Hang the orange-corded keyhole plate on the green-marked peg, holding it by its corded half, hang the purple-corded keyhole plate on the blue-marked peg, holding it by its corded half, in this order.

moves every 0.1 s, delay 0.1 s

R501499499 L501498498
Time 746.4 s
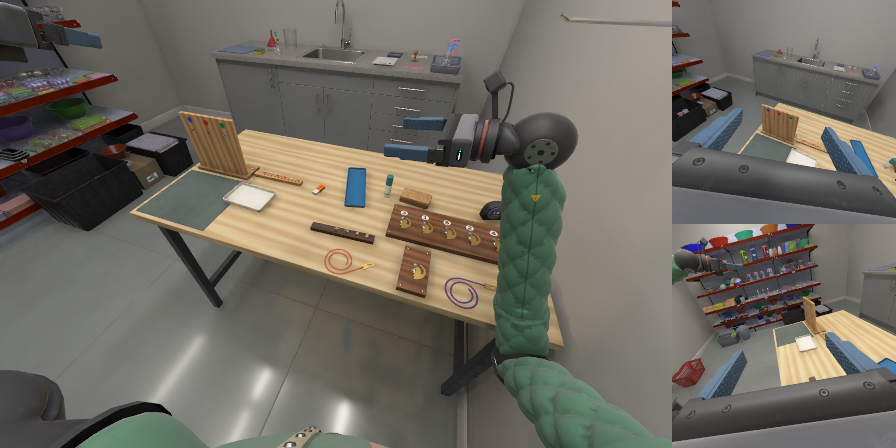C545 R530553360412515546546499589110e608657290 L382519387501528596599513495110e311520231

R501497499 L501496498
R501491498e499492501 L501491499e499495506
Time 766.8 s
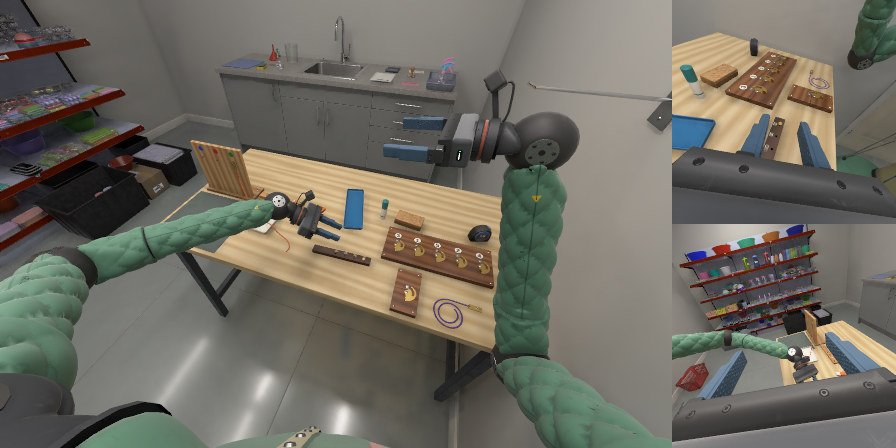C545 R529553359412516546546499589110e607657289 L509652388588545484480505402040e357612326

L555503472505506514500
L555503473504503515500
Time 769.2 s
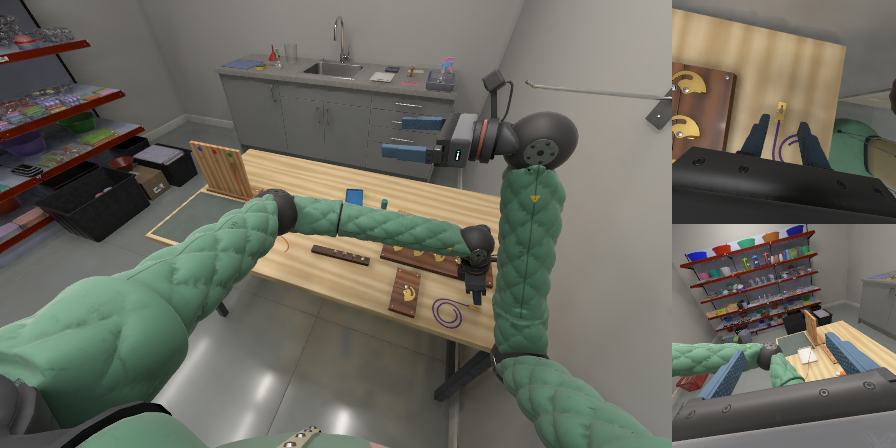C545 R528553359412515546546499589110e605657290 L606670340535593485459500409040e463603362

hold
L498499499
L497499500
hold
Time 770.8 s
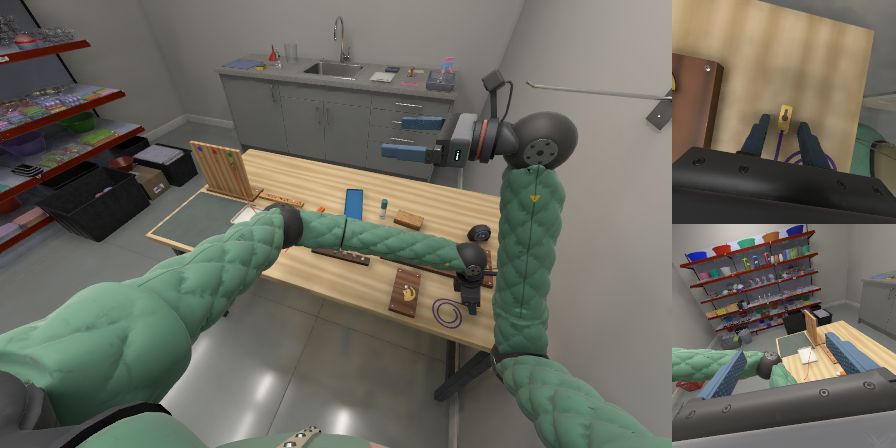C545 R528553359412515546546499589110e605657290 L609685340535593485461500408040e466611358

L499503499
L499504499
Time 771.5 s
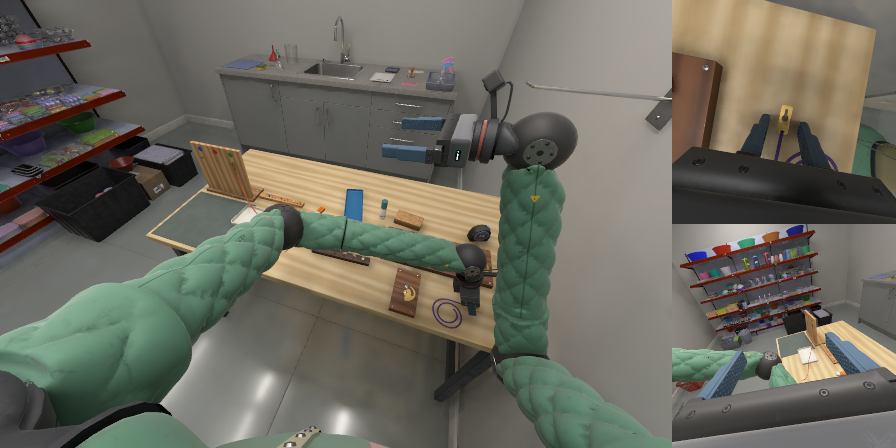C545 R529553359412515546546499589110e605657290 L609686341535592485461500408040e466612358

hold
hold
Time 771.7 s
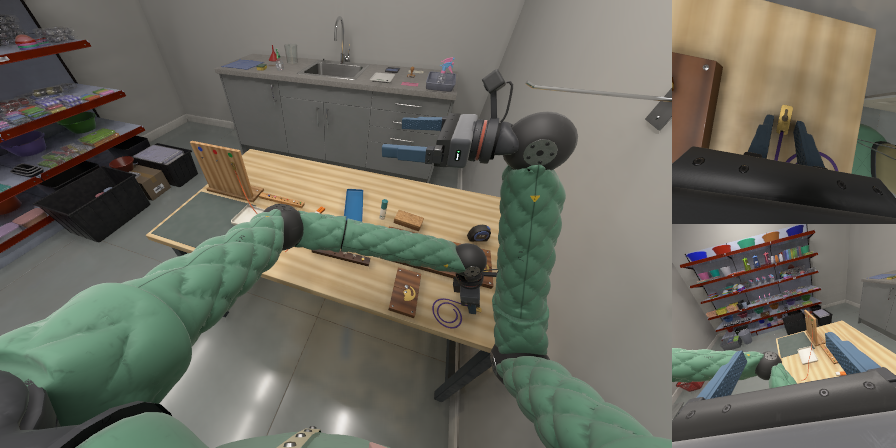C545 R529553360412515546546499589110e606657290 L609686340535592485461500408017e466612358

hold
L499498501
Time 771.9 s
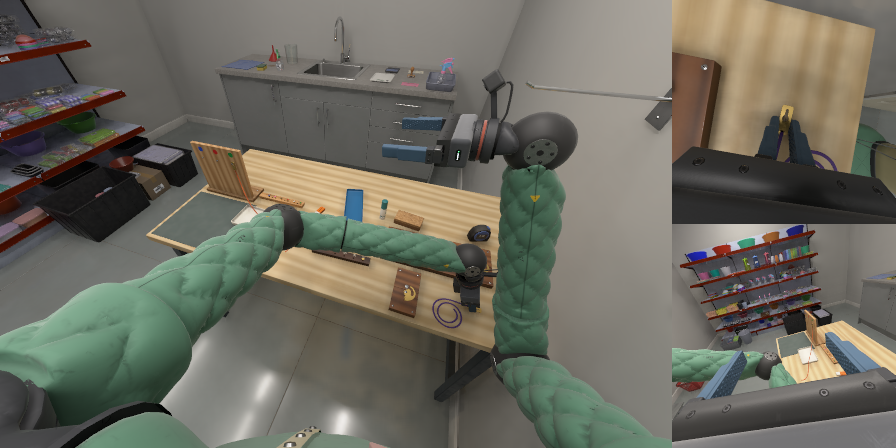C545 R529553360412515546546499589110e606657290 L609686341535592485461500408015e466612358

L497488501
L493471505501499499500
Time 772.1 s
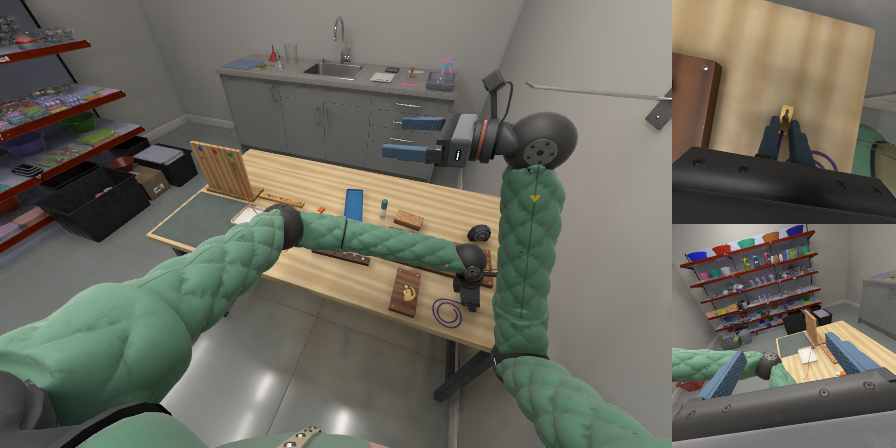C545 R529553360412515546546500589110e605657290 L609686341535593485461500408015e466612358

L485454512502498499500
L473444522503496498500
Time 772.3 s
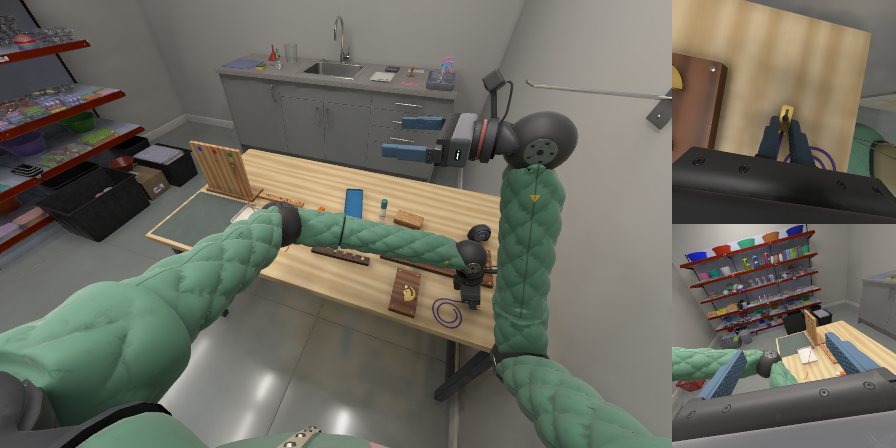C545 R528553359412515546546500589110e605657289 L607681341536592486462501408015e464609359

L461442533506492495500
L451445541509490493500
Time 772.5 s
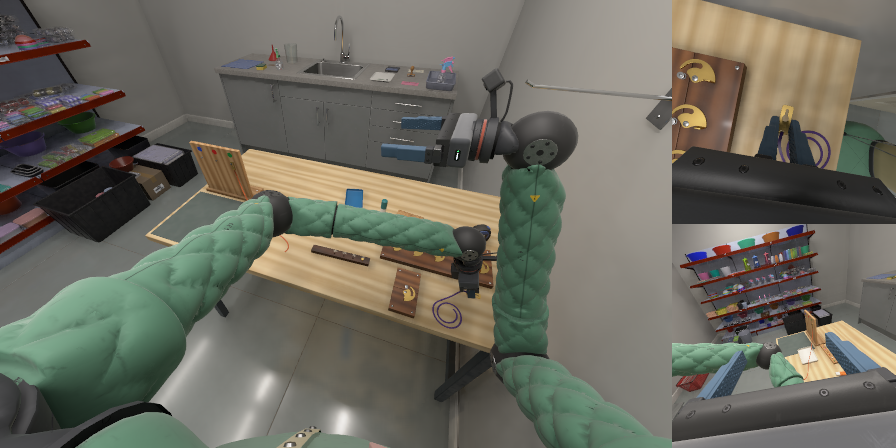C545 R528553359412515546546499589110e605657290 L602669346537592489464503407015e457603363

L444450545510490493500
L439455546511490492500e429477504
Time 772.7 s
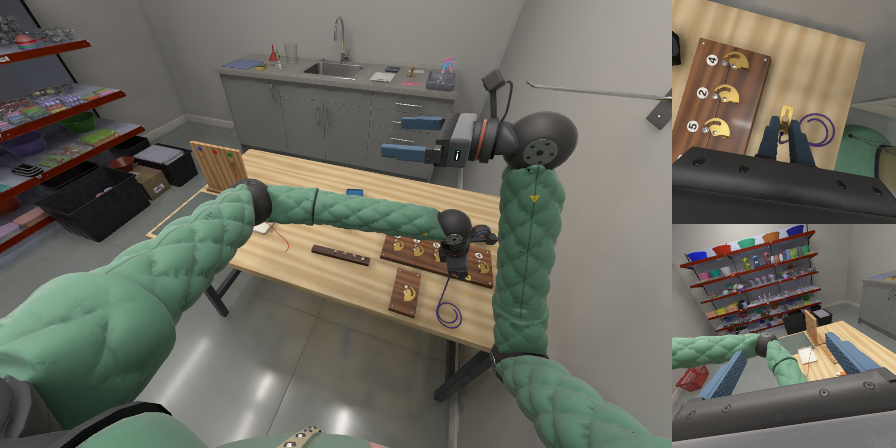C545 R528553359412515546546499589110e605657290 L593657355542591498472511405015e444597366

L438463544511491492500
L435467545511492491500
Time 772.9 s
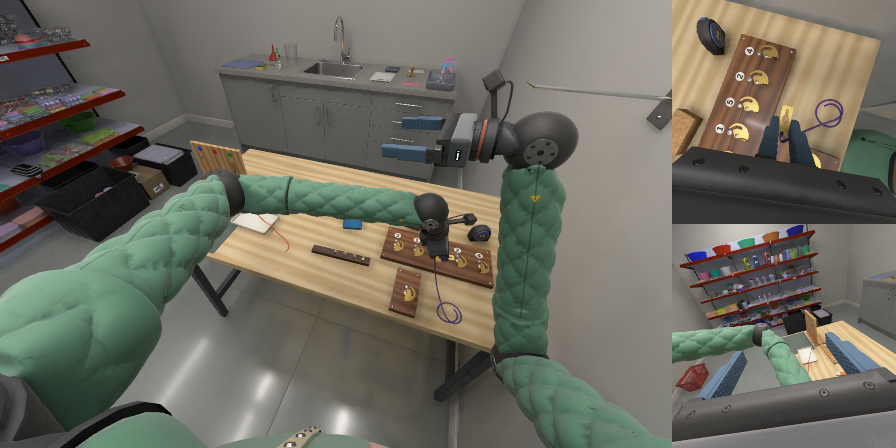C545 R529553359412515546546499589110e606657289 L580648365548587509480520404015e429591368

L432470545510493490500
L429474544510493488500e420496475
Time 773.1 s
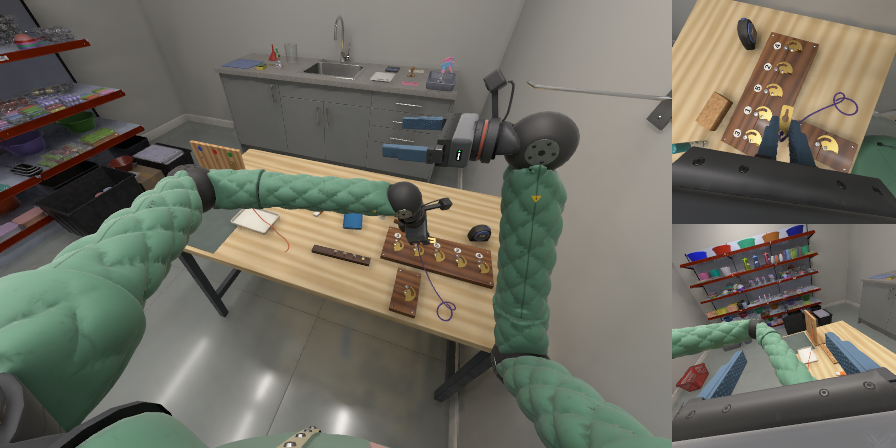C545 R529553359412515546546499589110e606657289 L567640375553583519488529405015e412588366

L428477544510493487500e422495470
L428480542510493487500e426499464
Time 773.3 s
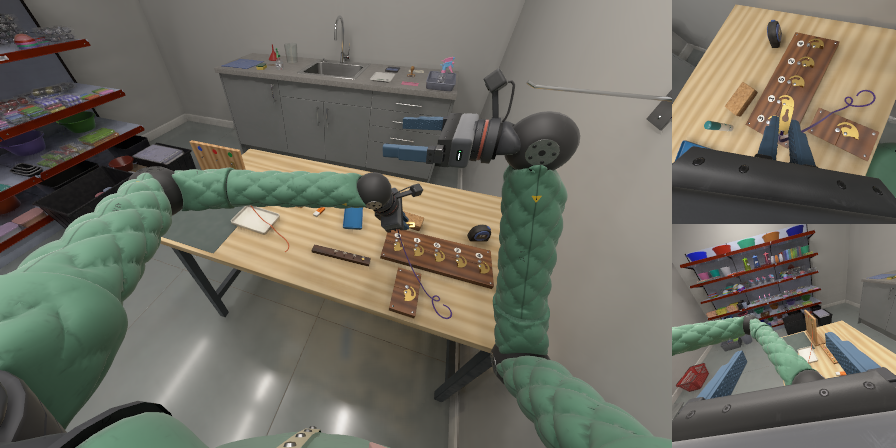C545 R529553359412515546546499589110e606657289 L552635386558577527495537407015e394587361

L428482540509493487500e432501460
L426484541508493486500e437501457
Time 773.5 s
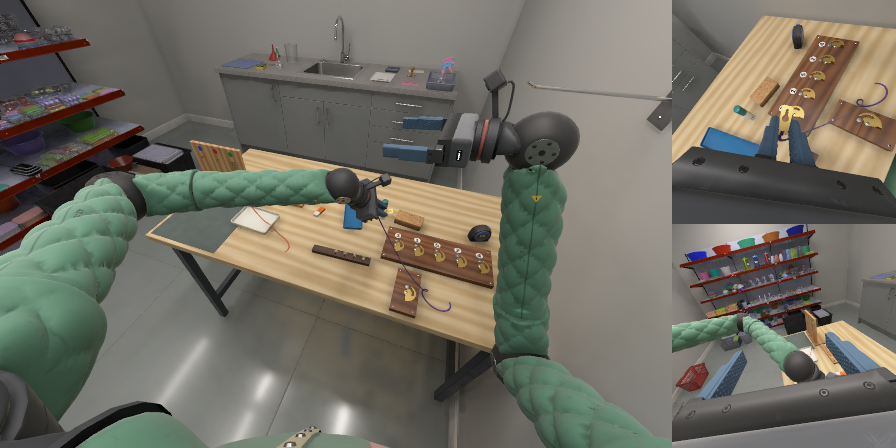C545 R529553359412515546546499589110e607657289 L537630395564568536504543410015e378586353

L427487539507493485500e443501456
L425490538506491484500e450502455
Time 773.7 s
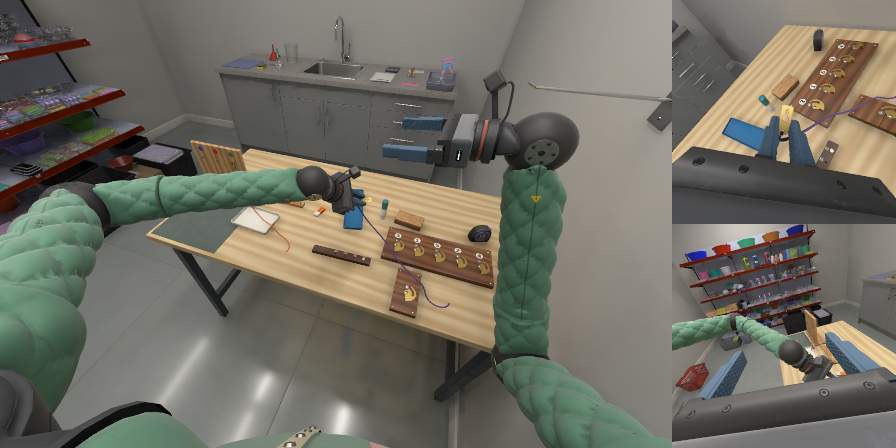C545 R529553359412516546546499589110e607657289 L521627404568559543513548413015e363586344

L425491538506490484500e455503455
L422493538506490483500e463507456
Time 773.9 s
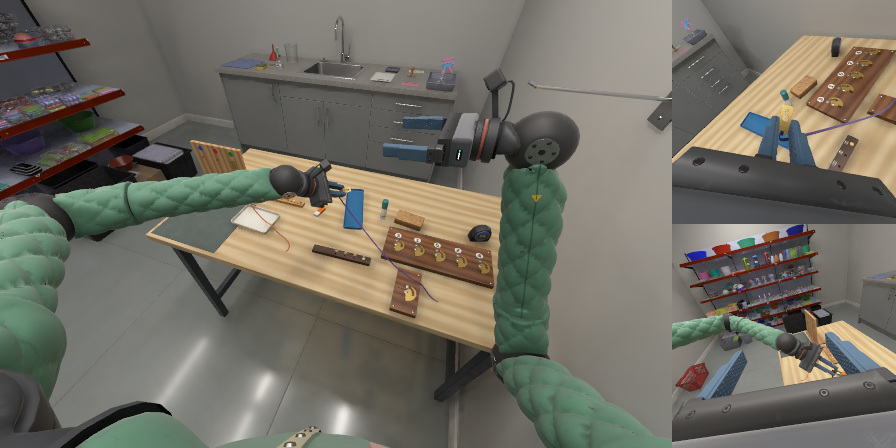C545 R529552359412516546546499589110e607657290 L505624413572549549524549416015e351586334

L422495537505489483500e470513458
L426497534505489484500e478516463
